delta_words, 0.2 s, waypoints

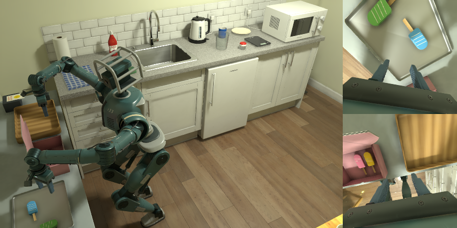R -739 974 1370, 0 100 0, -43 0 90, 59. L -595 1079 893, -1 100 2, -92 -1 39, 56. Base. Camera 2000, 0 59 81, 100 0 0

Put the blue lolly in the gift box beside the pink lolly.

R right 0 L left 31 down 9 near 19 ccw 23 B500500500
